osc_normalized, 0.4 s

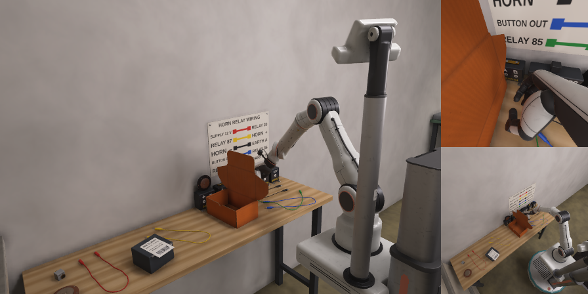R 663 56 61, -27 53 -81, 96 10 -25, 9, tips 25 45 154, 25 89 157, 9 62 105, -14 57 94, -30 56 85. Base. Camera -528 894 761, 83 -48 -28, -51 -86 -5

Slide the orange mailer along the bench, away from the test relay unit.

[0.001, 0.164, -0.142, 0.021, -0.041, 0.095, 0.86, 0.000, 0.000, 0.000, 0.000, 0.000, 0.000, 0.000, 0.000, 0.000, 0.000, 0.000, 0.000, 0.000, 0.000, 0.000, 0.000, 0.000, 0.000]
